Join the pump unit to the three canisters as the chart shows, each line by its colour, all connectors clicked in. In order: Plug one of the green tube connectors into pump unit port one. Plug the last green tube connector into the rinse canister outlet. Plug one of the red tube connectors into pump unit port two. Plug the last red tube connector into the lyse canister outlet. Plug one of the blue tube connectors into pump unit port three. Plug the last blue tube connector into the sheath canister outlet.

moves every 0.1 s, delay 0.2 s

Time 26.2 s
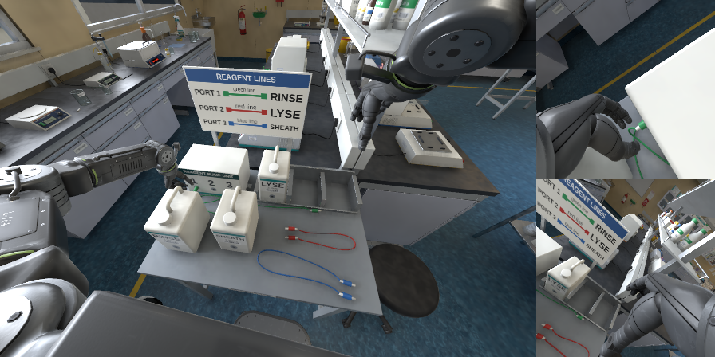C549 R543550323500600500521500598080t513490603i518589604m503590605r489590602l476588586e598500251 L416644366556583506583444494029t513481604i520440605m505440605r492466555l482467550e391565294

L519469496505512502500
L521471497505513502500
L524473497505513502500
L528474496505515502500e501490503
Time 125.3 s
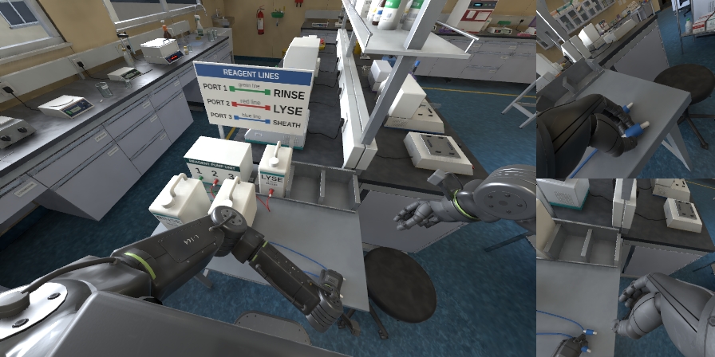C549 R582604300448584482555548568028t513519604i520560606m505560605r491534556l482533550e626552224 L551669276514599493448502414009t512473604i520451606m505451604r492466553l482467548e470604296

Lr500500498l500500498
Lr500500498l500500498
Lm500505498r500500498
hold
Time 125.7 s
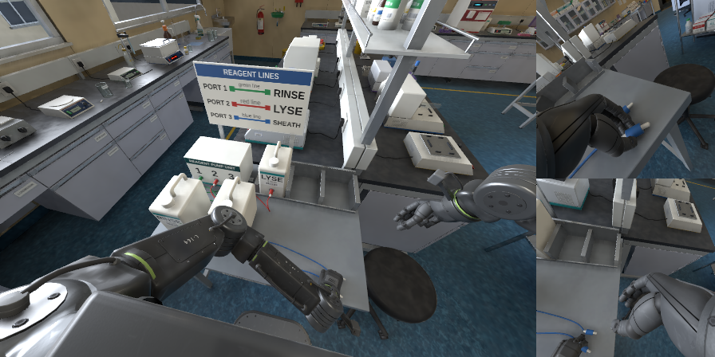C549 R582604300448584482555548568028t513519604i520560606m505560605r491534556l482533550e627552224 L551669276514599493448502414010t512474604i520452606m505452604r492466551l482467546e470604296

L499499499t503485495r500499498l500499498
L498492501e494502500
L497484504500501499500e488503501
L493475510499501498500
L489470518498502497500r500499499l500499499
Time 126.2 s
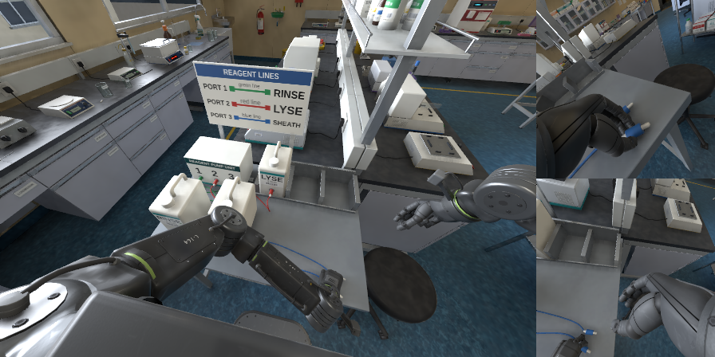C549 R582604300448584482555548568028t513519604i520560606m505560605r491534556l482533550e626552224 L551669276514599493448502414010t512474604i520452606m505452605r492465548l482466544e470604296

L482467529497502495500t504483494i497512495m500506497
L477466540496502494500t504481493i497513495m500507497
L472467550495502494500t504479492i497514494m500508496r500499499e452469531
L470470557494500495500e450465528
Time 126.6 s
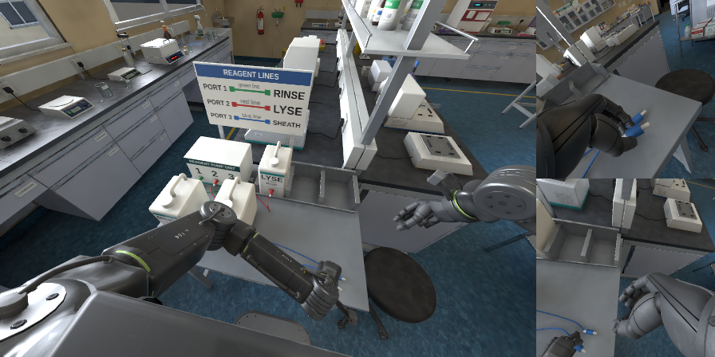C549 R582605300448584482555548568028t513519604i520560606m505560605r491534556l482533550e626552224 L548660281517598491447502415009t512474604i520452606m505452605r492465547l482465543e462602301

L468475561495498496500e452465523
L468479563495495497500e456467517
L468484564496491500500t504486496i497511496m500504498
L468486565497488501500
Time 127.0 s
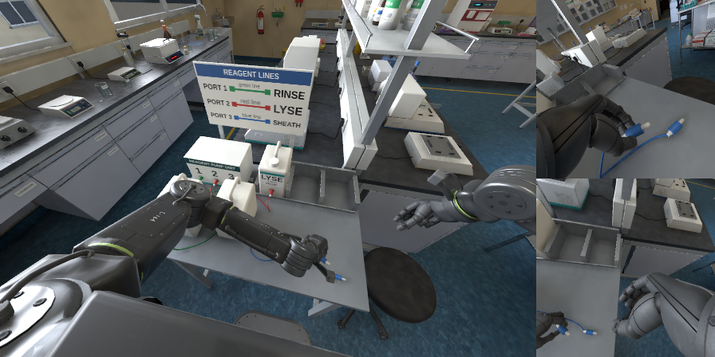C549 R583605300448584482555548568028t513519604i520560606m505560605r491534556l482533550e627552223 L539650298523596485446500416009t512473604i521452606m505452605r492464547l482465542e447592310

L467487564497485503500
L465485563497484503500t504485495e477477505
L464480561497482502500e478475505
L462475558497482501500e477474504
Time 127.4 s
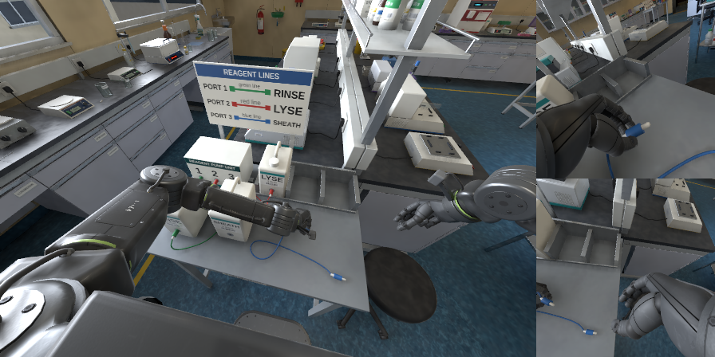C549 R583605300448584482555548568028t513519604i520560606m505560605r491534556l482533550e627552223 L529646320524596484457496410010t512474604i521452606m505452605r492464547l482465542e435583313

L461471553496482500500e476476502
L460468549496482499500e476477500
L462468543497483498500e476479498
L463471537497485498500
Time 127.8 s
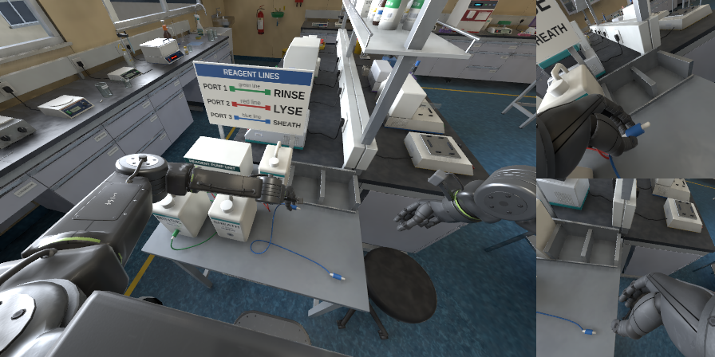C549 R583604300448584482555548568028t513519604i520560606m505560605r491534556l482533550e627552223 L518639339526595485475491403009t513474604i521451606m505452605r492464547l482465542e427575315

L465475531498487498500
L467478526498488498500i497512495
L468482523498489498500
L468485521498489498500
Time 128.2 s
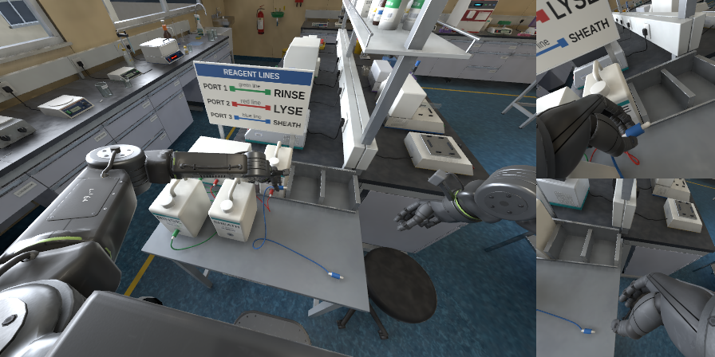C549 R583604300448584482555548568028t513519604i520560606m505560605r491534556l482533550e627552223 L506629353530594486493488401009t513474604i521451606m505452605r492464547l482465542e420569314

L467487520498489499500
L466489519497489499500e485491494
L465491517497488499500e486491494
L463493516496486499500
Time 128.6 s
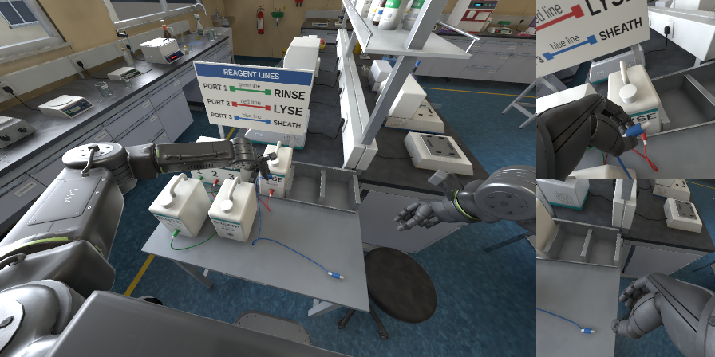C549 R583604300448584482555548568028t513519604i520560606m505560605r491534556l482533550e627552223 L496624361534593488505485401009t513474604i520452606m505452604r492464547l482465542e414566312

L459494515496483498500
L454496514494480498500
L454498512494478497500
L456501508493477497500
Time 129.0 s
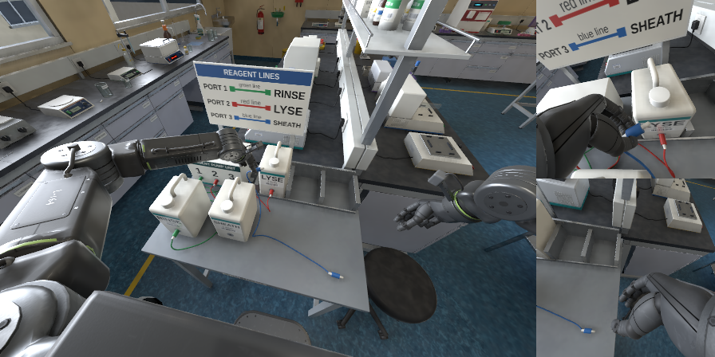C549 R583605300448584482555548568028t513519604i520560606m505560605r491534556l482533550e627552223 L485621367537592489520481404009t513474604i520452606m505452604r492464547l482465542e408564309

L461503504493477496500
L466505501492478496500
L472508499492479496500i497513495m500503499e493498495
L477510499493480497500e496495498
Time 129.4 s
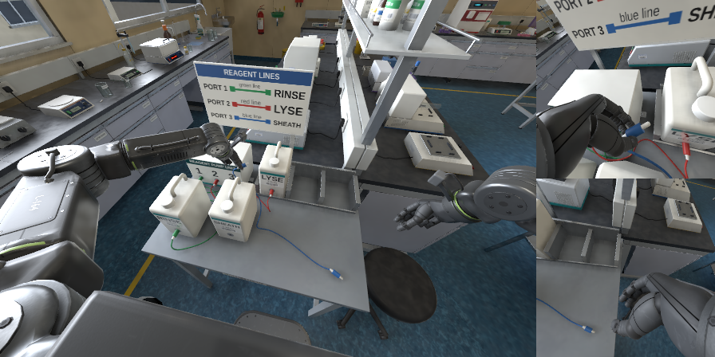C549 R583605300448584482555548568028t513519604i520560606m505560605r491534556l482533550e627552223 L471621370543590492542473414009t513474604i520452606m505452604r492464547l482465542e403564305

L481512498493481497500
L484513498494482498500
L486514498493482498500
L488516498493483498500
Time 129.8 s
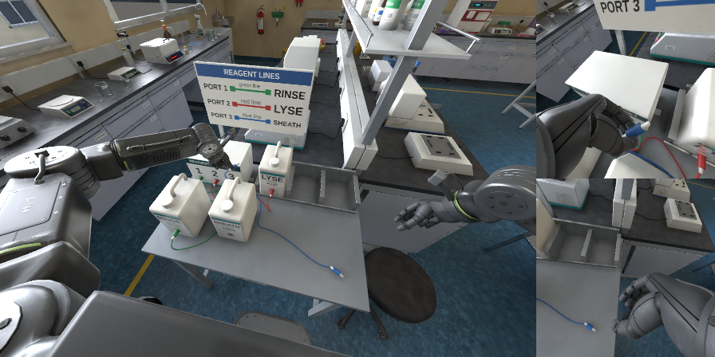C549 R583604300448584482555548568028t513519604i520560606m505560605r491534556l482533550e627552223 L463624371548587496559464428010t513474604i520451606m505452605r492464547l482465542e401563304

L490519497493483498500
L491521497493483498500
L492523497493483498500
L492524498492482498500
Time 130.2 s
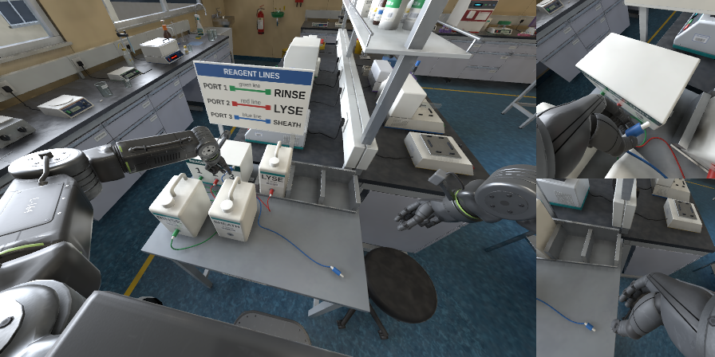C549 R583604300448584482555548568028t513519604i520560606m505560605r491534556l482533550e627552223 L458629370551586499571457445010t513474604i520451606m505452605r492464547l482465542e401564304

L493526498492483497500
L494526498492483497500
L495528498492483497500
L496528498492483497500
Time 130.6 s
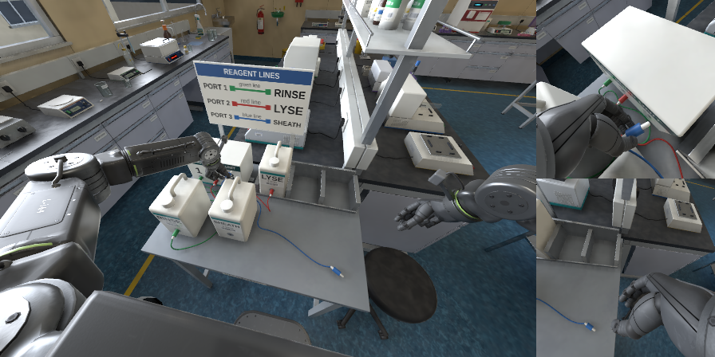C549 R583604300448584482555548568028t513519604i520560606m505560605r491534556l482533550e627552223 L456637370553584501579451464010t513474604i520451606m505452605r492464547l482465542e403568305

L497529498492484496500e514512505
L498528499493486496500
L498520499495490497500t504484494i497514493m500504498
Lt504482494i497516493m500505498
